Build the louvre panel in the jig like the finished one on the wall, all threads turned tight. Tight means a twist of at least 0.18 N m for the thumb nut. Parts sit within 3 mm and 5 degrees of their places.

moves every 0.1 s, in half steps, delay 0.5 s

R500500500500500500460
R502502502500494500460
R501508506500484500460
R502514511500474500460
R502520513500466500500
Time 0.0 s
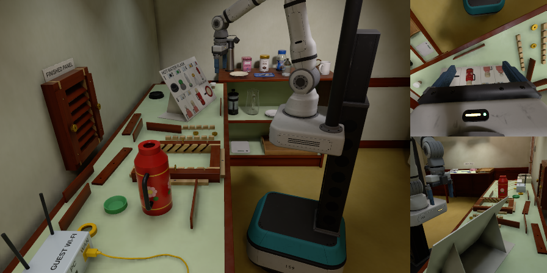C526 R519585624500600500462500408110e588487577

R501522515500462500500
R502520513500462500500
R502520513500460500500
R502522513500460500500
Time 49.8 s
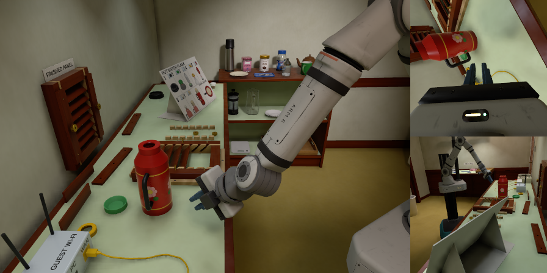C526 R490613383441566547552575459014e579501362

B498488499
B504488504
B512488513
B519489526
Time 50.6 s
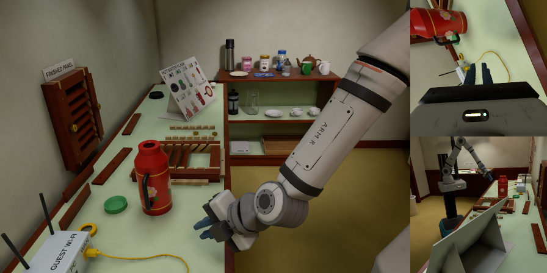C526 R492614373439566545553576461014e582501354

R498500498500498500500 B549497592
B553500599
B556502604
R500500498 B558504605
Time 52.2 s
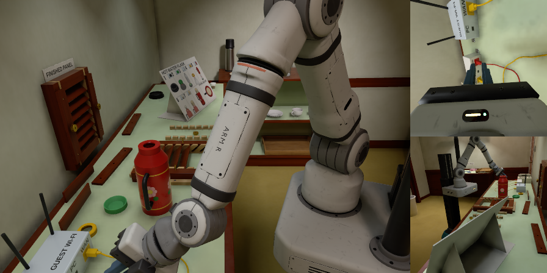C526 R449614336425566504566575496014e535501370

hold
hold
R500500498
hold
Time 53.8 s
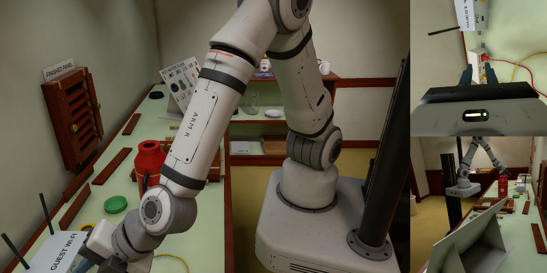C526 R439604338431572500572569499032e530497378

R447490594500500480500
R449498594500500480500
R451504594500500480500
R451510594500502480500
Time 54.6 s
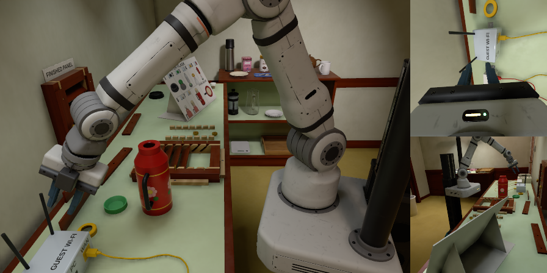C526 R419594372455589500589545497032e522496396

R455524595502502480500
R457530594500502480500
R460542590500502480500
R464556583500500480500
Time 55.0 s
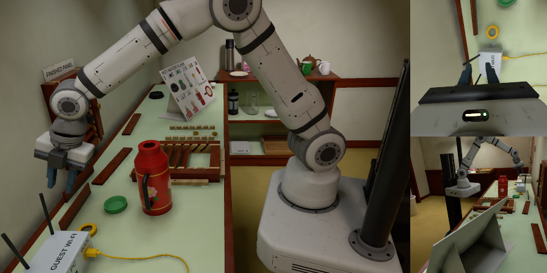C526 R407598395471596500596529496032e510503403

R472568572500500480500
R480574559501502482500
R488564538501502486500
R496546520500500492500
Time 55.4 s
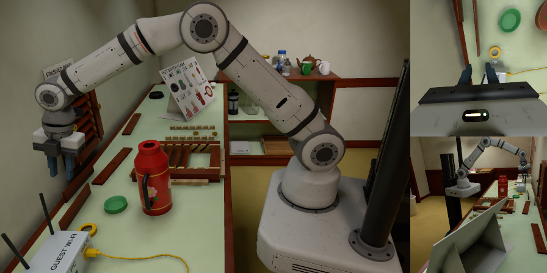C526 R399604413484599500599516495032e495515411

R501522506501500496500
hold
hold
R500500500
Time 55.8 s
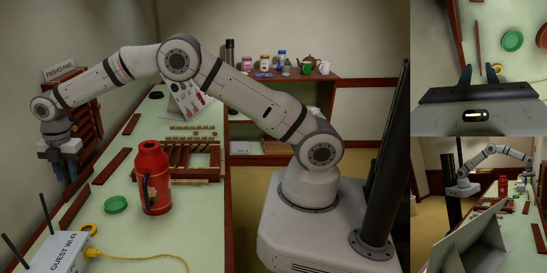C526 R394619425498600500600502494032e483532418

hold
hold
hold
hold
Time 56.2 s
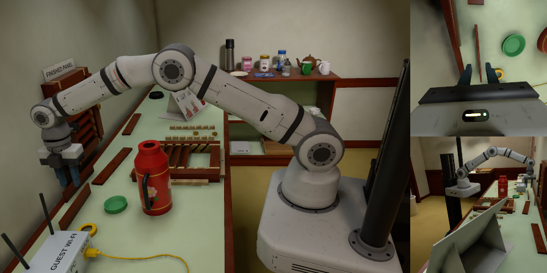C526 R394621426500600500600500494032e482534418

hold
hold
hold
R500498498
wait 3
R501524496500500500486
R501550494
R503564494
R501560496
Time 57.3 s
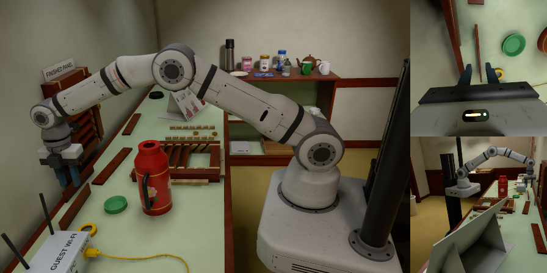C526 R394621426500600500600500494032e482534418

R503552496
R500540498
R500522500
hold
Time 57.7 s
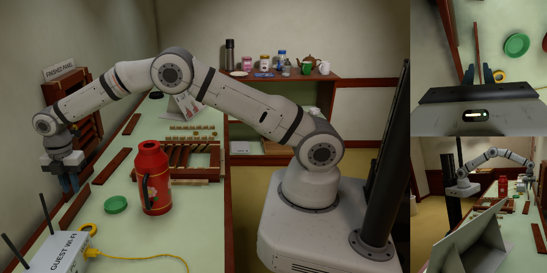C526 R394632425500600500600500494018e480537418

hold
R500498500500500500482
hold
hold
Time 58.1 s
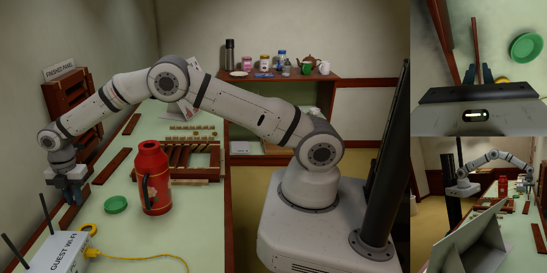C526 R394639425500600500600500494018e478541418

R502498500
hold
hold
hold
hold
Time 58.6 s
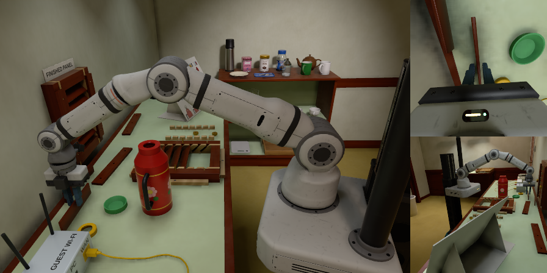C526 R394639425500600500600500494007e478541418

R500470500
R500442500500504502500
R504432503499516506500
R506438509500530508500
R515446519500536508500
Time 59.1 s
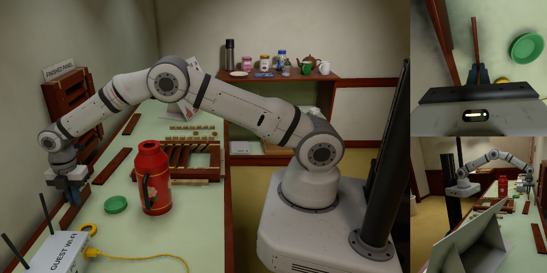C526 R394639425500600500600500494006e478541418

R524452525498538510500
R530460532498538510500
R534466537496538509500
R535470539496538509500
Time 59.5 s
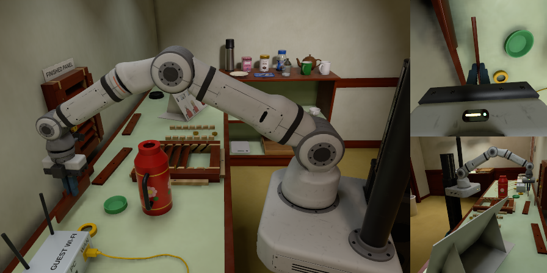C526 R395626426496600500598504482006e483533418

R537472540496538509500
R539474538496536509500
R541478539494536509500
R543482539494538511500
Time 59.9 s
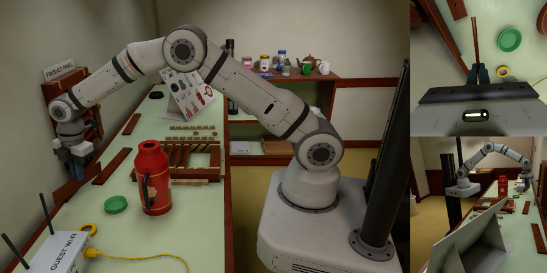C526 R401618432489599500589510456006e491521420

R545484539494538511500
R546484537492536511500
R546486535492536509500
R546490535492536509500
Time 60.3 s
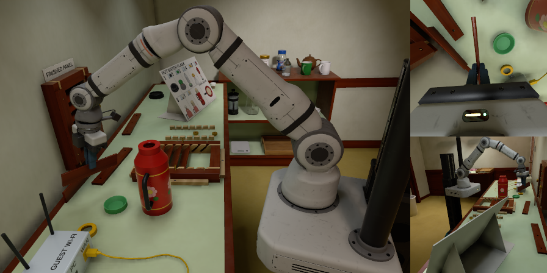C526 R410612442481598501570514430006e500512424

R548492536490536510500
R548492536490536510500
R548492534488536510500
R548494534488536510500
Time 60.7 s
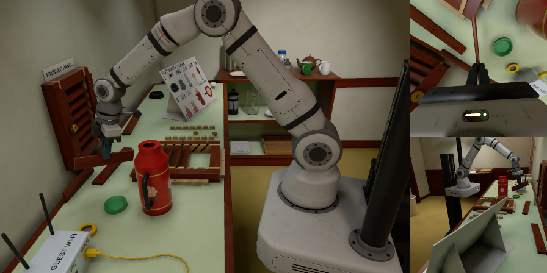C526 R420609450473596502547515413006e510504426

R550496534488536512500
R550496534488534512500
R550496534486534509500
R550498534486534509500
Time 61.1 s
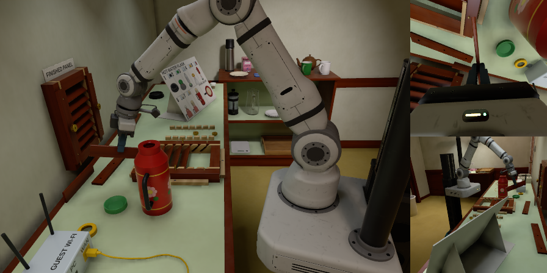C526 R429608456467594502524510403006e519499429

R551500532486534509500
R553500531484534511500
R553500533484534511500
R553502533484534511500
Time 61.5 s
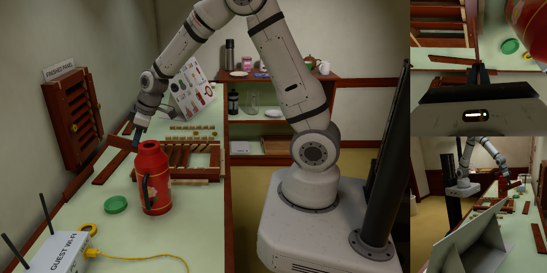C526 R441607464459591502494500400006e527495430

R551504530484532511500
R552504528482532511500
R554506527480532510500
R554506527480532510500
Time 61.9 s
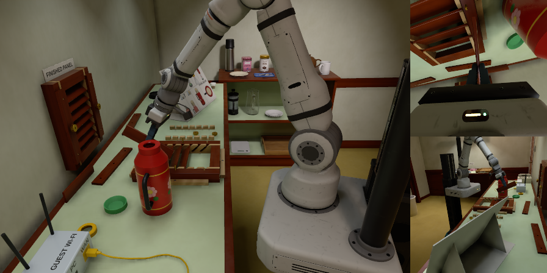C526 R451607470453588503473488405006e535492432

R552506526480532510500
R552510524480532510500
R555512523480530510500
R555512521478530510500
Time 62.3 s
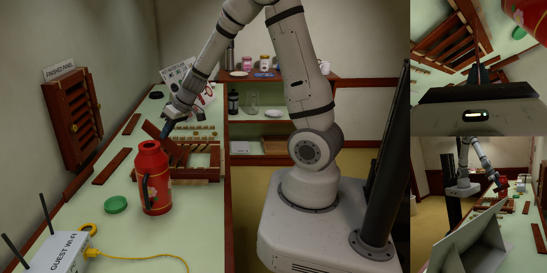C526 R462608476446584503453472416006e541491434

R553514521477530512500
R553516519477530512500
R553518519475528511500
R553518519475528511500
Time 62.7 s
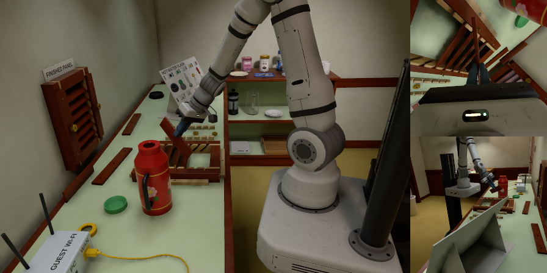C526 R474610482440580504438456435006e546490437

R551520518475528511500
R548526515476528510500
R542534514474526509500
R526544513473526511500
